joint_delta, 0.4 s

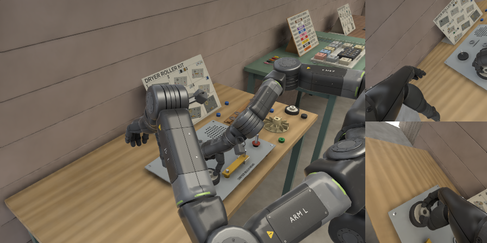R joints 87 -1 -101 97 48 -69 80, 403 164 109, 0 0 -100, 88 48 0, 19, tips 15 29 125, 24 62 125, 6 64 125, -10 43 56, -22 41 51. L joints 58 73 -29 109 81 -86 14, 438 380 304, 0 0 -100, -97 25 0, 96, tips 15 12 123, 21 -106 124, 4 -106 125, -13 -107 122, -28 -104 102. Torso joints 361. Base. Camera -23 797 774, 56 -65 -52, -76 -65 -1

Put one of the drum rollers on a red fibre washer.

R479497478489474517512485t501517495i499493498m500491496r500499500l500500501 L502499500500500498500500 T499 B500500500
